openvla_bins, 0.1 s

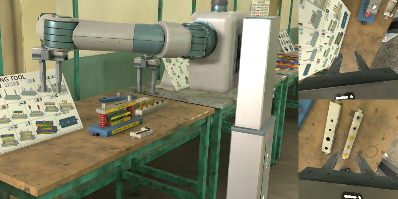R -15 -51 2057, -3 97 24, 90 13 -42, 68. L -386 -40 1539, -3 97 24, 98 7 -17, 49. Base. Camera 579, 3 -97 -24

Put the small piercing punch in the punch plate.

128 131 129 128 128 128 135 128 128 128 128 128 128 98 128 128 128
